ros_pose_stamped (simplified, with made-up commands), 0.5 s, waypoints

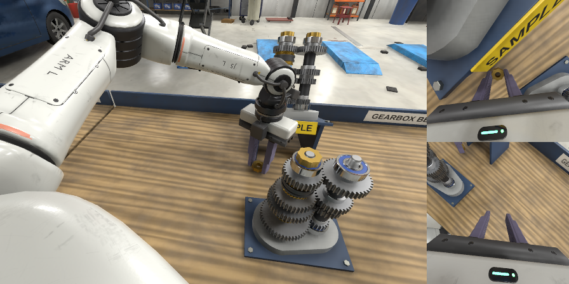R 593 -173 145, 19 41 -89, 91 -41 0, 46. L 528 219 29, 0 0 -100, -4 -100 0, 35. Base. Head 40 40. Camera 135 55 456, 58 49 -65, 65 -76 0
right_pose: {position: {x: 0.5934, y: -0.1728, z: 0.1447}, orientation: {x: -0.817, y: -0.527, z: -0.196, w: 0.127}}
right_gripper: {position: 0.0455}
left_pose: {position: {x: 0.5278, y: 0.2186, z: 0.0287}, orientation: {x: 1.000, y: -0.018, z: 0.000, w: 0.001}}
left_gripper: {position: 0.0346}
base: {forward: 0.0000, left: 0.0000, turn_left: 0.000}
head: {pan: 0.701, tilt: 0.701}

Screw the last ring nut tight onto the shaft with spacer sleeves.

right_pose: {position: {x: 0.5931, y: -0.1729, z: 0.1450}, orientation: {x: -0.817, y: -0.527, z: -0.196, w: 0.127}}
left_pose: {position: {x: 0.4924, y: 0.1401, z: 0.1901}, orientation: {x: 1.000, y: -0.013, z: 0.001, w: 0.001}}
left_gripper: {position: 0.0000}
